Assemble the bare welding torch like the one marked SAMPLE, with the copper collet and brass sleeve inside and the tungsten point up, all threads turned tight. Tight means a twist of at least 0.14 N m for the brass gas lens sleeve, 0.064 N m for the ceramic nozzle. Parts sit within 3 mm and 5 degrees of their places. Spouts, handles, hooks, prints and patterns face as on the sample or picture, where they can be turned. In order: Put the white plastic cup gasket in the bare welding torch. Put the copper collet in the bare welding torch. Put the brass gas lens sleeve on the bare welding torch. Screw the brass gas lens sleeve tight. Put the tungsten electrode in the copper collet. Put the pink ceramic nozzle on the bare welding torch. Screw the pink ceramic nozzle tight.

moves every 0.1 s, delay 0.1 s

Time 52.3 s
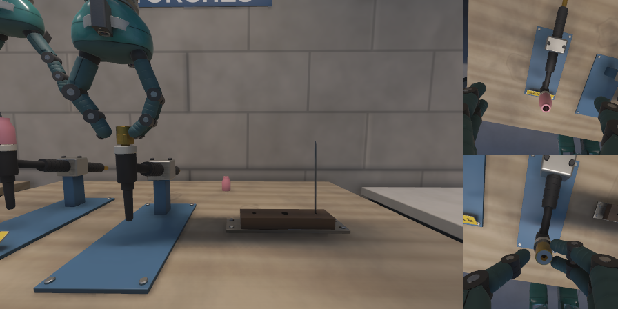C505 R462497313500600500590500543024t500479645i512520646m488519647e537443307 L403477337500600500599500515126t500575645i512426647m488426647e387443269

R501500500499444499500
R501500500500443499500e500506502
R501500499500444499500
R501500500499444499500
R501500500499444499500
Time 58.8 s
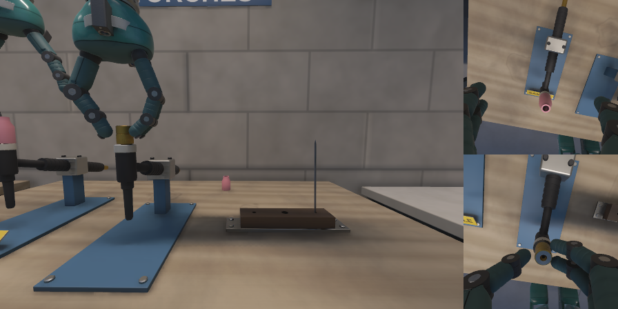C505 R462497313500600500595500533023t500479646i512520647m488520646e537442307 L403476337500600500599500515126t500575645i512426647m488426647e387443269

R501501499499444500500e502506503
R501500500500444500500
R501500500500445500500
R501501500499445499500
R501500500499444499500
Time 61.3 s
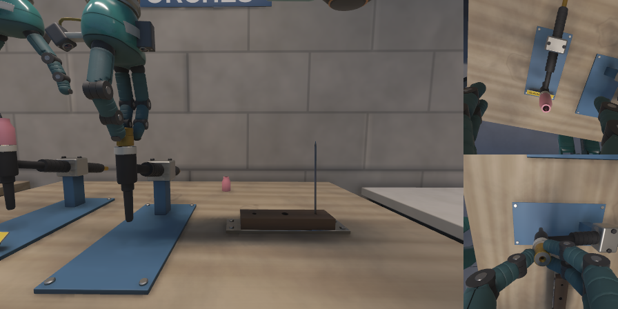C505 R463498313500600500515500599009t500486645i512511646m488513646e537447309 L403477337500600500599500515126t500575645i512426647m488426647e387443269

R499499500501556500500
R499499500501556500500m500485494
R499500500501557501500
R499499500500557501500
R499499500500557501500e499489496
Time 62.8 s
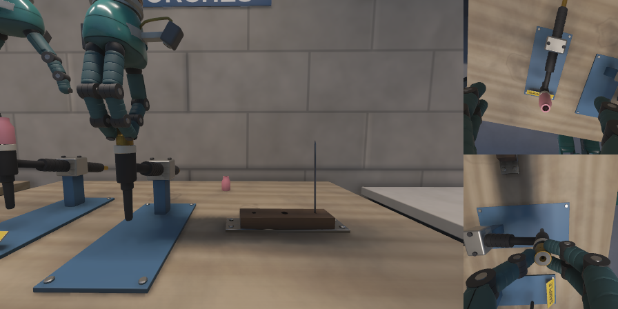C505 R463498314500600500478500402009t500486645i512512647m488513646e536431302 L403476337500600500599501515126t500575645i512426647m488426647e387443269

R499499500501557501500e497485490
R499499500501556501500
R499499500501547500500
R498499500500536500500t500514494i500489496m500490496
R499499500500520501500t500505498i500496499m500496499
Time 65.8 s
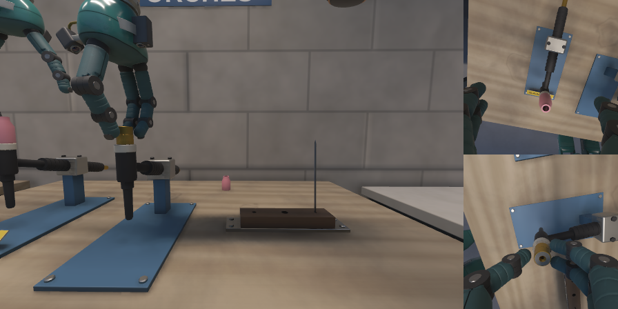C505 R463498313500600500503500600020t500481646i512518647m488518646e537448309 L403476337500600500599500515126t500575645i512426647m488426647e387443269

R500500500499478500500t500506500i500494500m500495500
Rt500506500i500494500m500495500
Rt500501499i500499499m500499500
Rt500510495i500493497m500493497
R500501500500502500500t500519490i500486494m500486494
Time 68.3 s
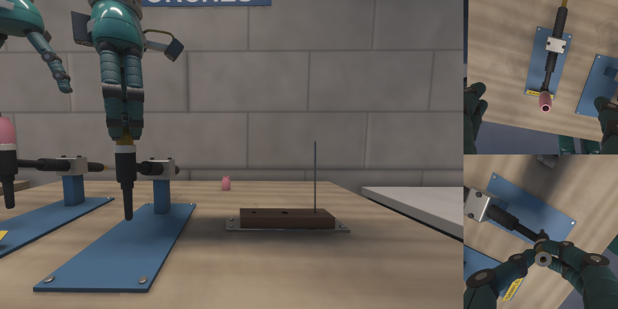C505 R463498314500600500547500412007t500487645i512510646m488514646e537436304 L403476337500600500599500515126t500575645i512426647m488426647e387443269

R498499499500535500500
R498499499501536500500t500523488i500486493m500479490e497490494
R498499499501536501500
R498499499500534501500
R497499499500526501500i500488494
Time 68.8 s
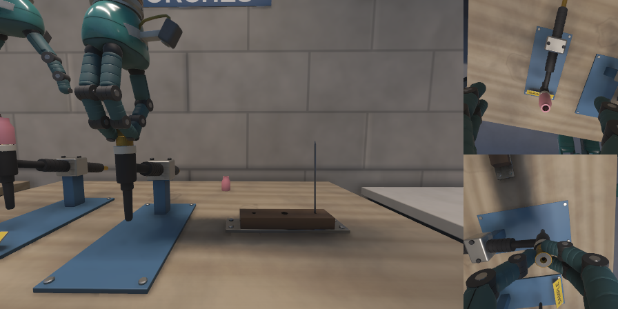C505 R464498314501600500476500403007t500487645i512507645m488515646e537432302 L403477337499600500599501515126t500575645i512426647m488426647e387443269

R499500500500489500500i500490496m500477489
R498500501i500494498m500476489
Ri500497499m500475489
hold
hold
R500500500500500500500
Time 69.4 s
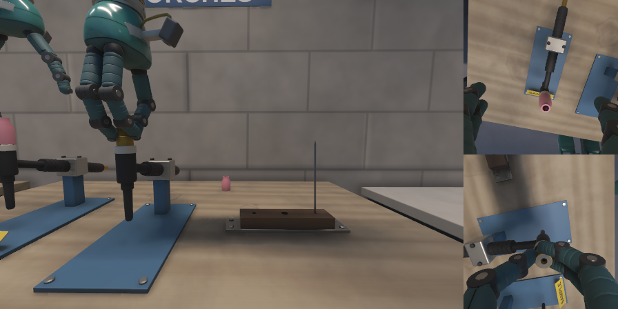C505 R464498314501600500484500401005t500488644i512504644m488516646e537432302 L403477337500600500599501515126t500575645i512426647m488426647e387443269

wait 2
Rm500474487
R499500500t500515493i500498499m500482493
R498500500t500504499i500499500m500496499
R498500500501499500500t500499500i500501500m500501500
Rt500498500i500502500m500502500
R498497500500499500500t500497499i500504500m500503500
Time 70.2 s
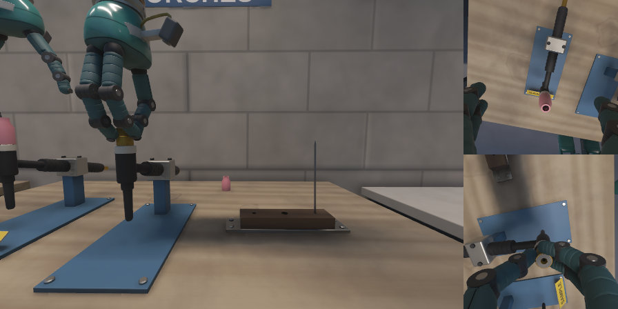C505 R464498314501600500485500401008t500486645i512505644m488518647e537432302 L403477337500600500599501515126t500575645i512426647m488426647e387443269

R499486500t500495500i500508501m500505500
R505478501t500493500i500515502m500506500
R525479506500499500500i500516502m500503500
R545486511500497500500i500509502m500499500
R557492514500496500500i500503501
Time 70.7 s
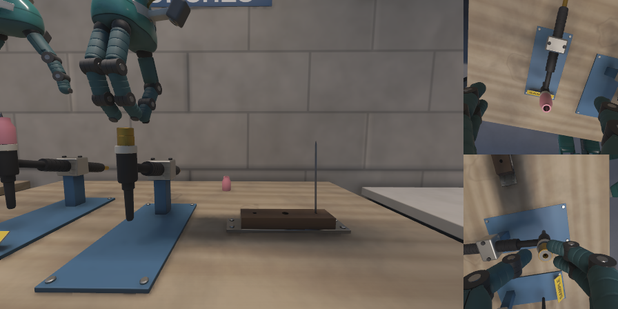C505 R471490316501600500486500401026t500479645i512520646m488524647e548428303 L403477337500600500599500515126t500575645i512426647m488426647e387443269

R561496515500495500500
R562499514500494500500
R562500514500494500500e557503494
R562502515500495500500e554505490
R561504514500495499500e550508488
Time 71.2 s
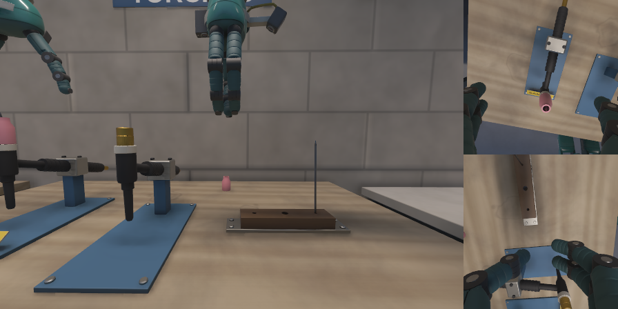C505 R505489324499600501497501400026t500478645i512521647m488521647e580430300 L403477337500600500599500515126t500575645i512426647m488426647e387443269

R558507514499495499500e546511487
R550507512
R537510509500498499500
R522510505
R509506502
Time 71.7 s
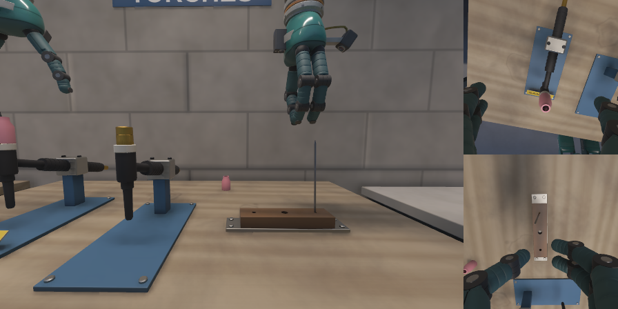C505 R531493330500600501503501400025t500478645i512521647m488521647e598435295 L403476337500600500599500515126t500575645i512426647m488426647e387443269

R502501501
hold
hold
R504510501t500504501i500495500m500494500
R508520502
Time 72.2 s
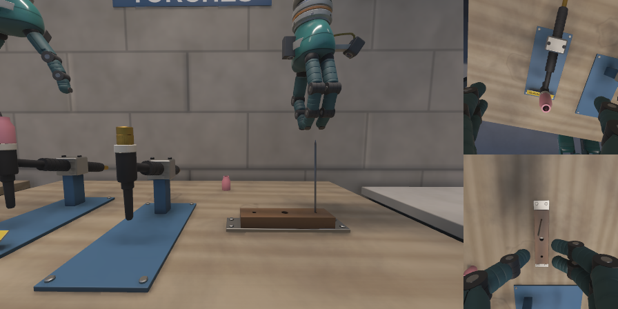C505 R533495330500600501503501400024t500479645i512520647m488520647e599436295 L403476337500600500599500515126t500575645i512426647m488426647e387443269

R507523502499500500500i500495500m500494499
R503519501t500501500i500499500m500498500
R501511500t500503499i500498499m500497499
R500504500t500503500i500498500m500499500
R500500500t500503499
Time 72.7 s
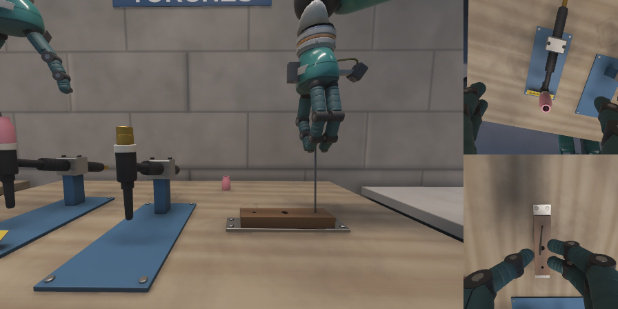C505 R535503331500600500503500400014t500484645i512515646m488514646e600439295 L403476337500600500599500515126t500575645i512426647m488426647e387443269

Rt500503500i500498500m500497500
Rt500505500i500495500m500495500
hold
Rt500504500i500495500m500495500
Rt500505500i500495500m500495500
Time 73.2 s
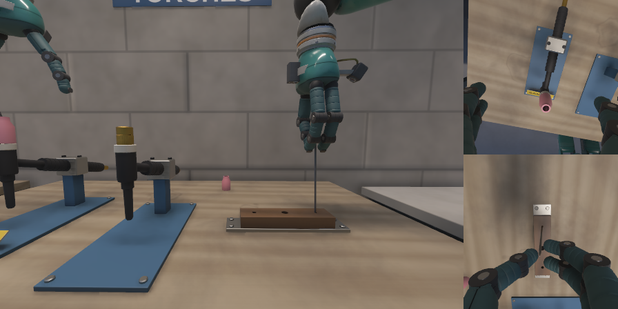C505 R535503331500600500503500400004t500489645i512510646m488510647e600439295 L403476337500600500599500515126t500575645i512426647m488426647e387443269

Rt500505500i500495500m500495500
Rt500505500i500495500m500496500
R501499498t500502499i500498499m500498499
R502498496
R501494497t500502499i500497499m500498499
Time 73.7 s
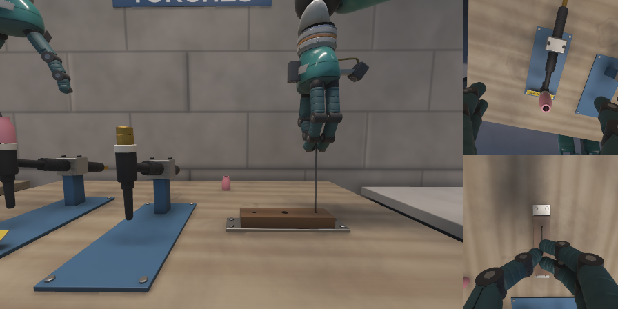C505 R535503330500600500503500400000t500493645i512507646m488505646e601439295 L403476337500600500599500515126t500575645i512426647m488426647e387443269

R500492499
R500494500
R500498500
Ri500498499
hold
R500499500
R500492500
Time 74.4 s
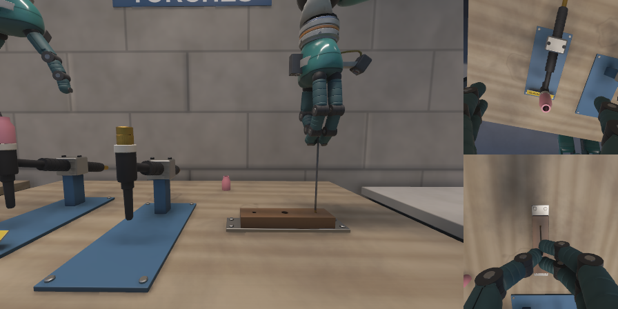C505 R535500330500600500503500400000t500493645i512506647m488504646e601438294 L403476337500600500599500515126t500575645i512426647m488426647e387443269

R500482500
R498472499e497488496
R496465499e494485496
R491462498e490485498
R486461496e486485500
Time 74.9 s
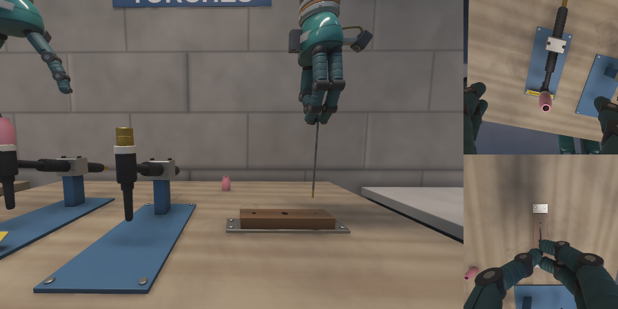C505 R534487330500600500503500400000t500494645i512506647m488504646e598433293 L403477337500600500599500515126t500575645i512426647m488426647e387443269

R478461494e480483502
R469462492e472481503
R458461490500500500500
R451462488
R444469486
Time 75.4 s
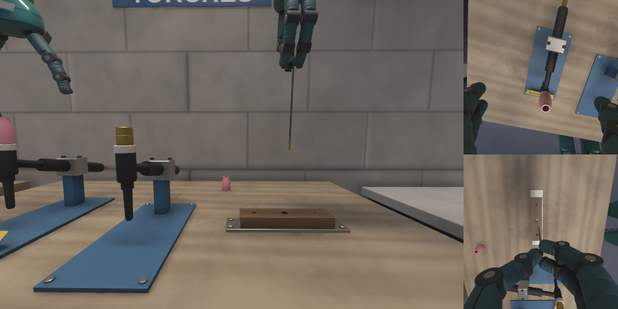C505 R517465326500600500503500400000t500494645i512506647m488504646e581422295 L403477337499600500599501515126t500575645i512426647m488426647e387443269

R439479485
R438490485
R438497485e446492497
R442500486
R448500486
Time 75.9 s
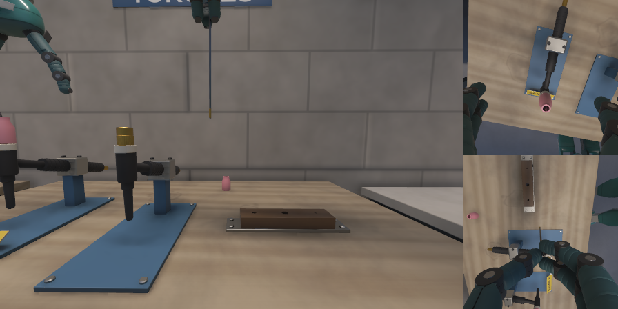C505 R484458317501600500503500400000t500494645i512506647m488504646e550417295 L403477337500600500599501515126t500575645i512426647m488426647e387443269

R456501489
R465500492
R476500494
R484499496
R490499498
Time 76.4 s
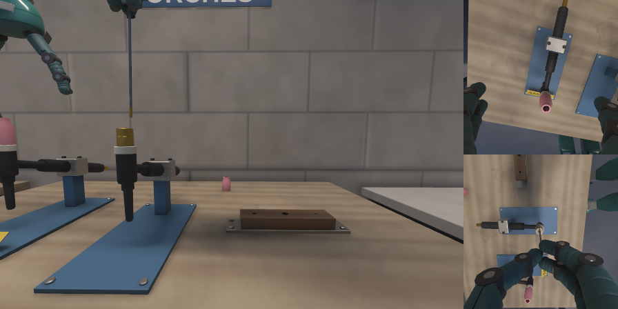C505 R465458313501600500503500400000t500494645i512506647m488504646e534418292 L403477337500600500599500515126t500575645i512426647m488426647e387443269

R495500499
R498500500
hold
R500500500
hold
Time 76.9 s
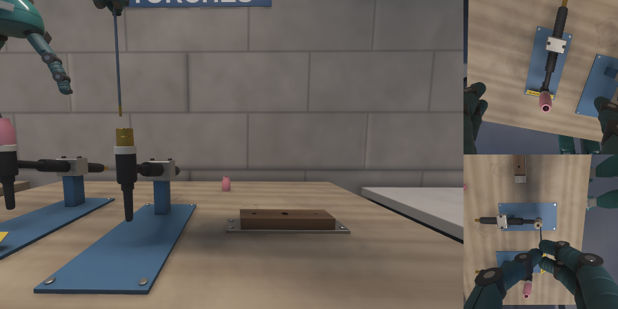C505 R462458312500600500503500400000t500494645i512506647m488504646e531419291 L403477337500600500599500515126t500575645i512426647m488426647e387443269

R500501500
R500502501
R500504502
R500505503
R500505503
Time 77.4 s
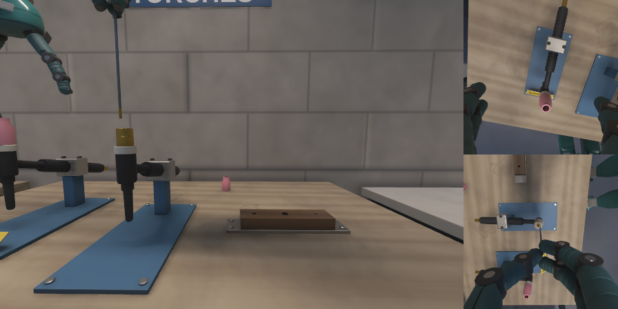C505 R462459313500600500503500400000t500494645i512506647m488504646e531419291 L403477337500600500599500515126t500575645i512426647m488426647e387443269

R500505503
R500504502
R500502501
hold
hold
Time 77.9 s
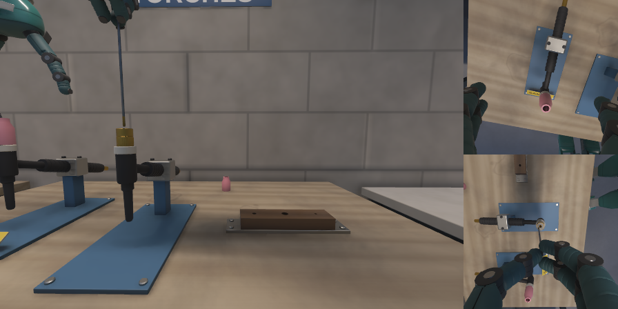C505 R462461314500600500503500400000t500494645i512506647m488504646e531420292 L403477337500600500599500515126t500575645i512426647m488426647e387443269

R500502500
R500503500
R500503500
R501502500
R501502500
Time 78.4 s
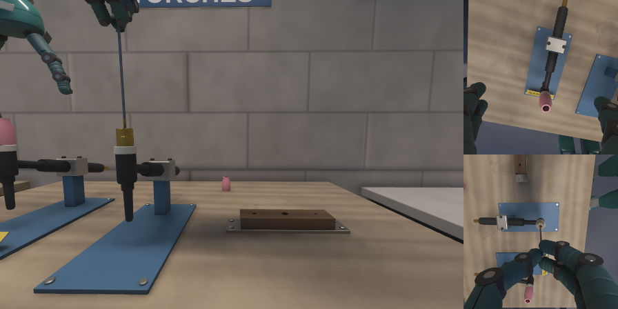C505 R462462314500600500503500400000t500494645i512506647m488504646e532421293 L403477337500600500599500515126t500575645i512426647m488426647e387443269

R500503500
hold
hold
hold
R499503500
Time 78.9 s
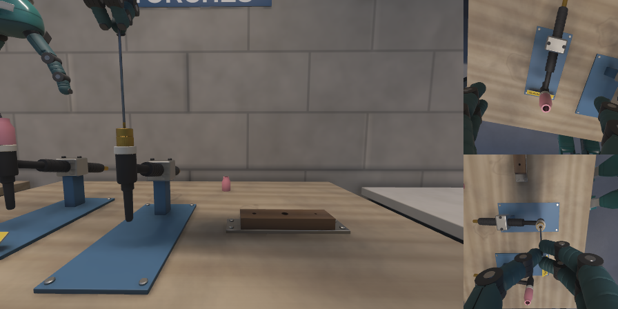C505 R462463314500600500503500400000t500494645i512506647m488504646e532421293 L403477337500600500599500515126t500575645i512426647m488426647e387443269

R499506500
R498509500
R498511500
R499514500
R500516500
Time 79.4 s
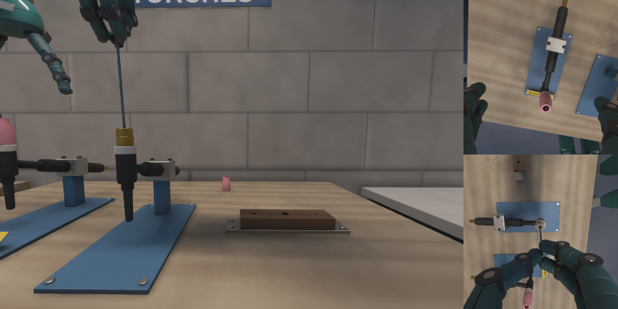C505 R462469314500600500503500400000t500494645i512506647m488504646e533423294 L403477337500600500599500515126t500575645i512426647m488426647e387443269

R500520501
R500524501
R500526500
R500527500
R499527500e503506504
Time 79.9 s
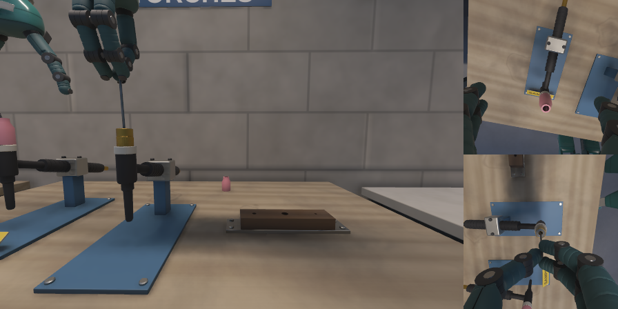C505 R462481314500600500503500400000t500494645i512506646m488504646e534427298 L403477337500600500599500515126t500575645i512426647m488426647e387443269

R499526500e502506504
R500524500
R500521500i500499500m500499500
R499513500t500501500
R499504500t500499500i500501500m500501500
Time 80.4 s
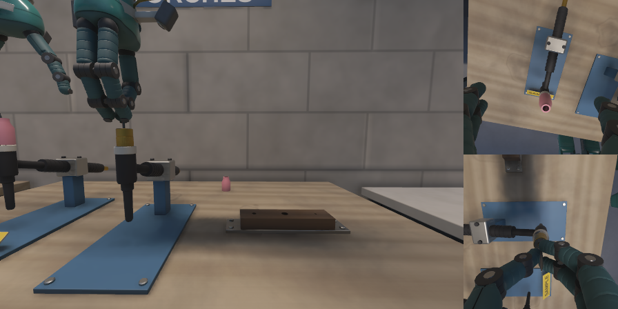C505 R462493314500600500503500400000t500493645i512506647m488504646e535430300 L403477337500600500599500515126t500575645i512426647m488426647e387443269

Rt500498500i500502500m500503500
Rt500496500i500504500m500504500
Rt500495500i500504500m500505500
R500500500501500500500t500492500i500508500m500509500
hold
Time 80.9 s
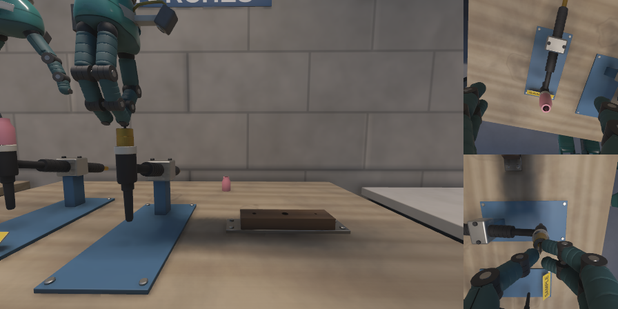C505 R461493314500600500503500400005t500488646i512511647m488510646e535430300 L403477337500600500599500515126t500575645i512426647m488426647e387443269

hold
hold
R500490500
R500480500
R500472500
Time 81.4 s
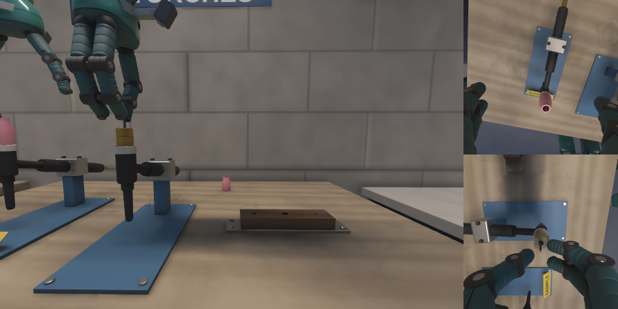C505 R461489314500600500503500400015t500483646i512516647m488515646e535429299 L403477337500600500599500515126t500575645i512426647m488426647e387443269

R501468500
R500472499
R500481499
R500491500
hold
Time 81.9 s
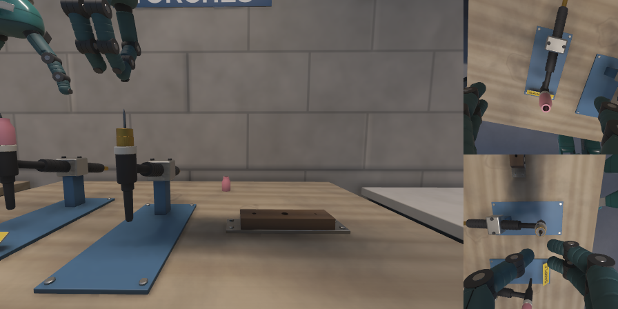C505 R462477314500600501503501400015t500483646i512516647m488515646e534424296 L403477337500600500599500515126t500575645i512426647m488426647e387443269

hold
R500500500
B505505500
B514512500
B524520500
R496502504499500500500 B530526500
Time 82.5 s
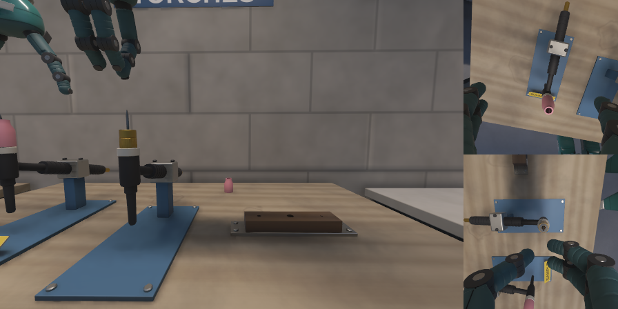C505 R462476314500600501503501400015t500483646i512516647m488515646e535425296 L403476337499600500599501515126t500575645i512426647m488426647e387443268

B534529500
B534529500
R501500499 B531527500
B524521500
B516514500
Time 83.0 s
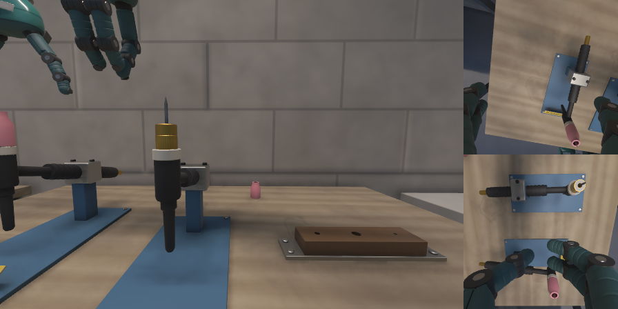C505 R461477314500600500503500400015t500483646i512516647m488515646e535425296 L403477337500600500599500515126t500575645i512426647m488426647e387443268

hold
hold
hold
hold
hold
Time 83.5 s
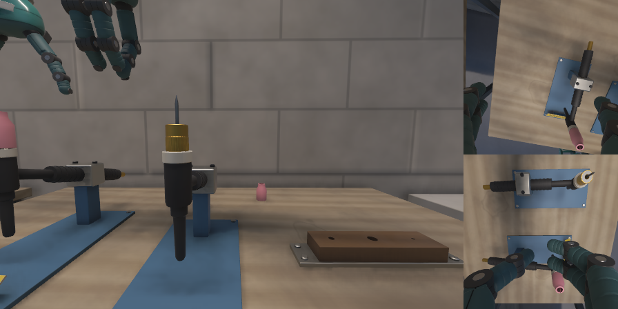C505 R461477314500600500503500400015t500483646i512516647m488515646e534425297 L403477337499600500599501515126t500575645i512426647m488426647e387443269

hold
hold
hold
R508506507500498500500t500492500i500508500m500509501
R518513516500495500500t500488500i500511500m500512501
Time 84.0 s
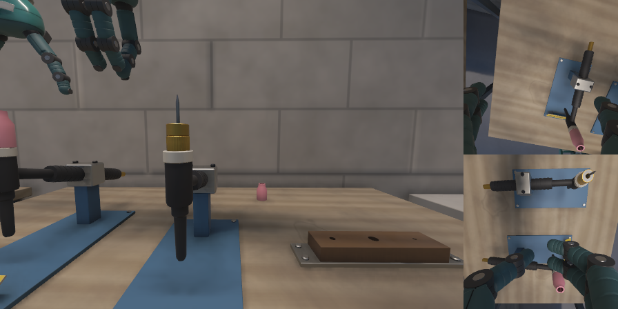C505 R463478315500600500504500400017t500482646i512517647m488516646e535425297 L403477337500600500599500515126t500575645i512426647m488426647e387443269

R529520525500489500500t500490500
R535525531500481500500m500506500
R539528534500474500500
R540529534500469499500
R540529534500466499500
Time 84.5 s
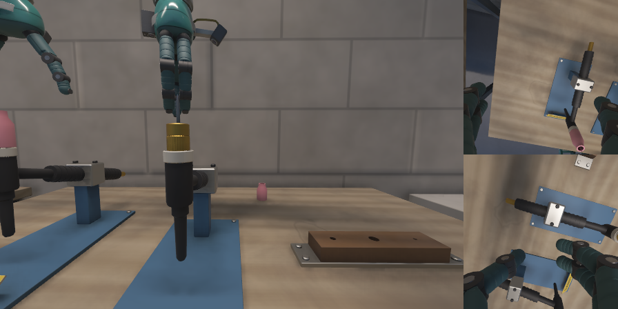C505 R481491331500600500542500409037t500472646i512527647m488527647e552434306 L403477337500600500599500515126t500575645i512426647m488426647e387443269

R540530535499464499500
R540530535499463499500
R539530534500464500500
R539531533500466500500e524519504
R538531533500468500500
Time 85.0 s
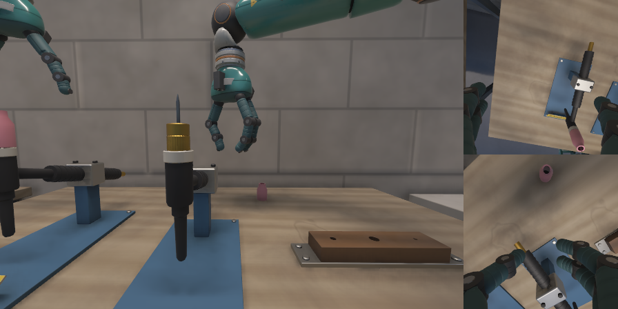C505 R504508350500600500589500455037t500472646i512527647m488527647e567447311 L403477337500600500599500515126t500575645i512426647m488426647e387443269

R536530531500473500500
R532529528500480500500
R523524519500488500500
R514518512501495500500
R506509506
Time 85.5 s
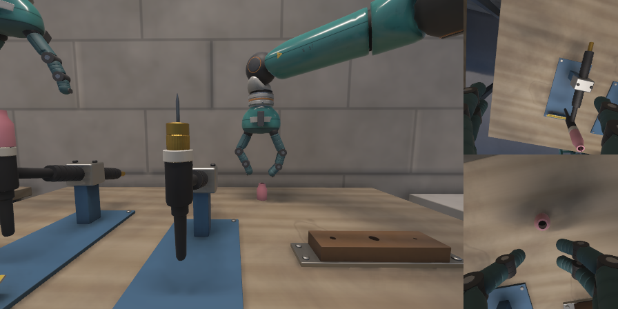C505 R518522363499600500599500485037t500472646i512527647m488527647e573457312 L403477337500600500599500515126t500575645i512426647m488426647e387443269

hold
hold
hold
R500507508t500503499i500498499m500497499
R500513515500500499500t500507499i500495499m500495499
R500518514t500502500i500498500m500498500
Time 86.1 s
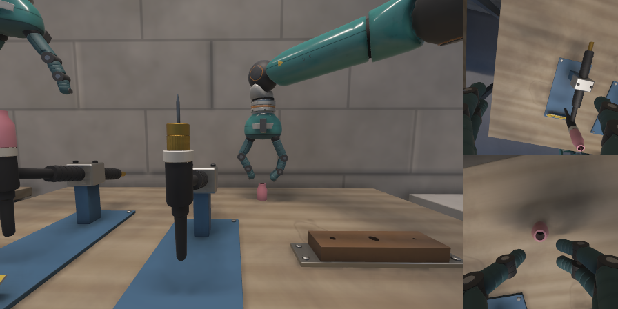C505 R519525366500600500599500485033t500475645i512525646m488525646e571459313 L403477337500600500599500515126t500575645i512426647m488426647e387443269

R500519509t500504499i500496499m500496499
R501519504t500498500i500501500m500501500
R501516501500500500500t500503500i500497500m500496500
R500510500t500503501i500491501m500491501
Ri500497501m500497501
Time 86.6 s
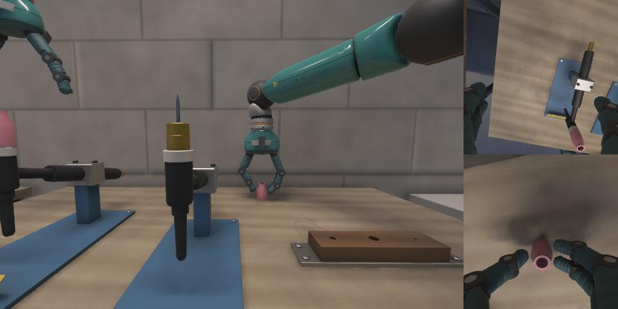C505 R519534369501600500599499485028t500477645i512523646m488522646e569464314 L403477337500600500599500515126t500575645i512426647m488426647e387443269

Rt500504499i500498499m500498499
Rt500508497i500496498m500495498
Rt500506498i500496499m500496499
Rt500504499i500497499
Rt500504499m500496499
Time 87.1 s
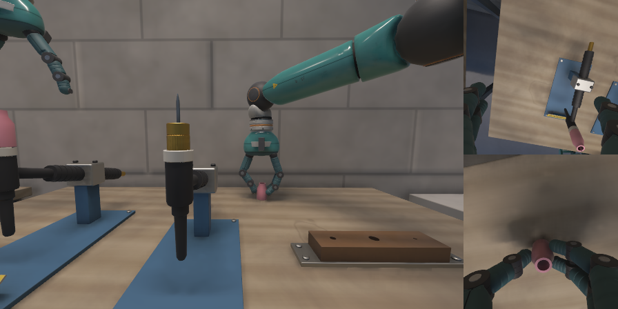C505 R519534369501600500599500485020t500482645i512518646m488519647e569464314 L403477337500600500599500515126t500575645i512426647m488426647e387443269

Rt500505499i500496499m500495498
R500498499t500506498m500494498
R498490494500498500500t500507498i500495499
R494480487500494500500m500494498
R489473476500482500500
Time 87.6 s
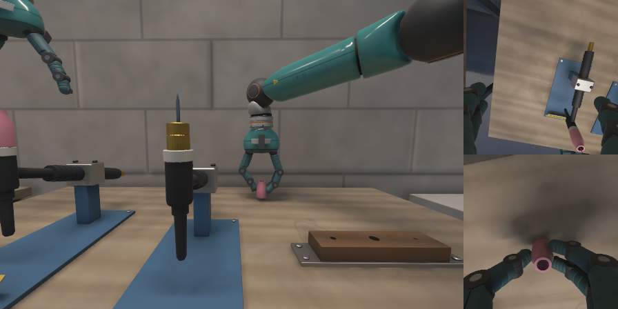C505 R518531367501600500599499488019t500482645i512517646m488518646e569463314 L403477337500600500599500515126t500575645i512426647m488426647e387443269

R486470465499468500500t500508498i500495499m500493498
R484471462499459500500i500494498
R485474464499456500500t500509497i500493498m500492498e507483495
R486477467499454500500t500510496e503484496
R487479469499454500500i500492497m500491497
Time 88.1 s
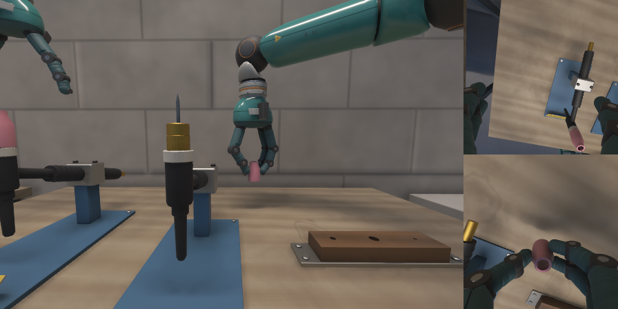C505 R511516348500600501585500552018t500482645i512517646m488518646e575454311 L403477337500600500599500515126t500575645i512426647m488426647e387443269

R488481470499454500500
R487481471499454500500
R487481471499455499500
R487481471499454499500
R488482471499454500500e495493499
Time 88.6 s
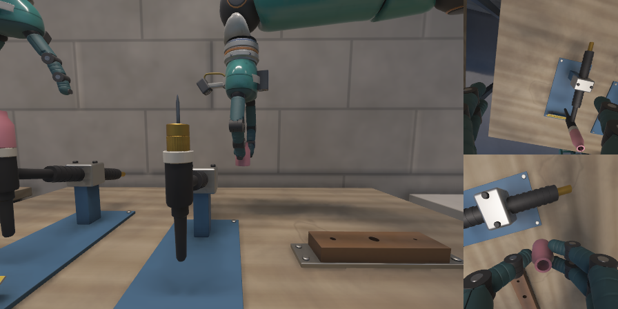C505 R503504330500600501505499600018t500482645i512517646m488518646e575449310 L403477337500600500599500515126t500575645i512426647m488426647e387443269

R488482471499455500500e493492499
R487481470499455500500e492492499
R487480469499454499500e489494500
R486479466499454499500e488494500
R485478464499455500500e484491499
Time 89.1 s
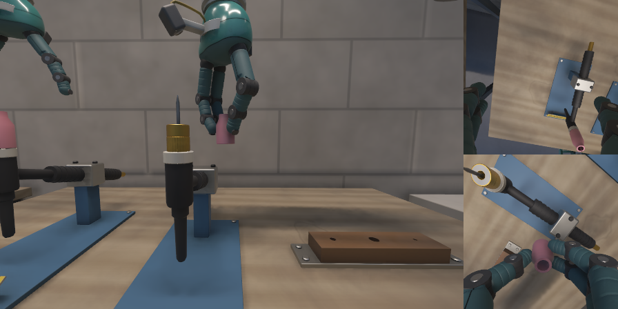C505 R496494313500600500427500569018t500482645i512517646m488518646e570444309 L403477337500600500599501515126t500575645i512426647m488426647e387443269

R484476462499458500500
R484476462499464500500
R487482469499478499500
R491488479500491500500
R495494490500498500500
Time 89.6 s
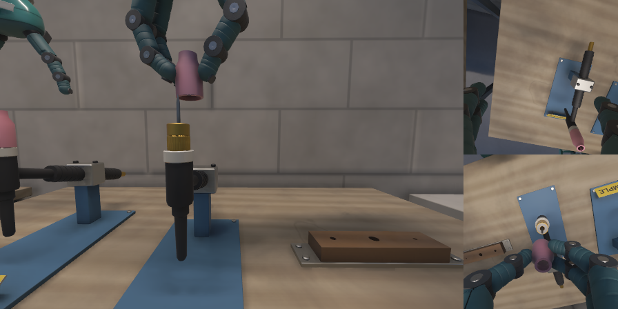C505 R489483297500600500403500523018t500482645i512517646m488518646e561440309 L403477337500600500599500515126t500575645i512426647m488426647e387443269

hold
hold
hold
R499508496500500501500
R499516492
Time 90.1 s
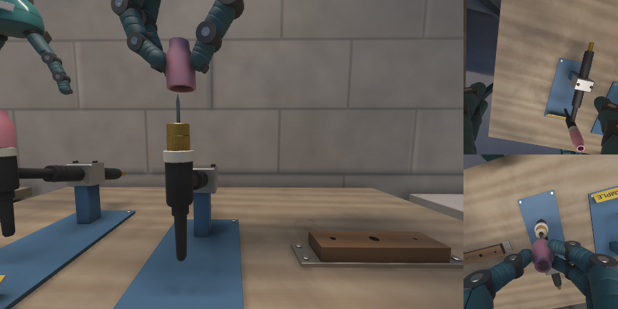C505 R488484294500600500402500522018t500482645i512517646m488518646e560440309 L403477337500600500599500515126t500575645i512426647m488426647e387443269

R499519494e501505502
R499517498
R500513500
R500510500
R500509500
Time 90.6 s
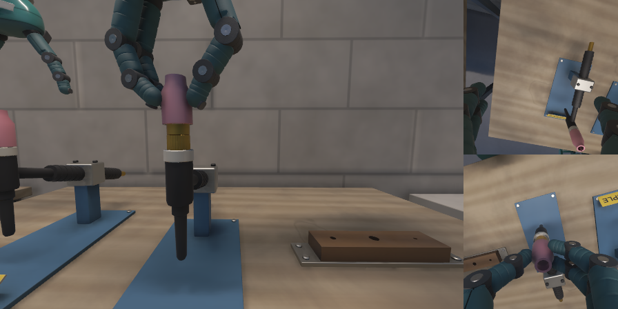C505 R488492293500600500402500522018t500482645i512517646m488518646e560443310 L403477337500600500599500515126t500575645i512426647m488426647e387443269

R500510500
R500510500
R500509500
R500506500
hold
